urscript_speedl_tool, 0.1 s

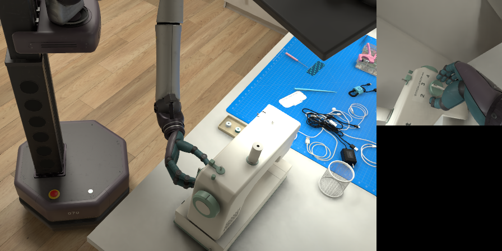R 130 856 610, 78 0 -63, -62 18 -77, 49, tips 15 14 125, 21 78 126, 4 78 125, -12 78 122, -27 84 109. Camera 1072, 9 74 67, 99 -12 0

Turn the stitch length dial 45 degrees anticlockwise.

speedl(in_tool([0.003, -0.001, 0.005, 0.00, 0.02, -0.04]), a=5)
rq_move(170)
set_thumb([0.000, 0.029, 0.000])
set_index([0.000, -0.016, 0.000])
set_middle([0.000, -0.016, 0.000])
set_ring([0.000, 0.000, 0.000])
set_little([0.001, -0.042, 0.003])
